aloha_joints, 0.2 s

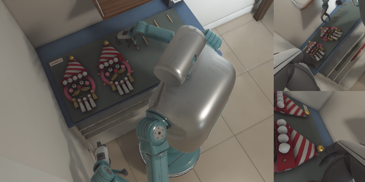R joints 24 25 -22 97 23 -69 12, 527 -228 89, 0 0 -100, 98 20 0, 42, tips 15 18 124, 24 75 126, 7 75 125. L joints -41 34 78 140 102 -98 -37, 180 410 281, 0 0 -100, -77 64 0, 96, tips 15 12 123, 21 -106 124, 4 -106 125. Torso joints 367. Base. Camera -78 497 1553, 23 -32 -92, -84 -55 -2
[-0.711, 0.586, 1.354, 2.437, 1.776, -1.716, -0.644, 1.00, 0.015, 0.012, 0.123, 0.021, -0.106, 0.124, 0.004, -0.106, 0.125, 0.426, 0.436, -0.379, 1.687, 0.402, -1.203, 0.214, 0.44, 0.015, 0.018, 0.124, 0.024, 0.075, 0.126, 0.007, 0.075, 0.125, 0.367, 0.000, 0.000, 0.000]

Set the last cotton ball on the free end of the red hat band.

[-0.711, 0.585, 1.355, 2.438, 1.776, -1.716, -0.644, 1.00, 0.015, 0.012, 0.123, 0.021, -0.106, 0.124, 0.004, -0.106, 0.125, 0.367, 0.563, -0.338, 1.730, 0.598, -1.146, 0.052, 0.43, 0.015, 0.017, 0.124, 0.024, 0.075, 0.126, 0.006, 0.075, 0.125, 0.367, 0.000, 0.000, 0.000]
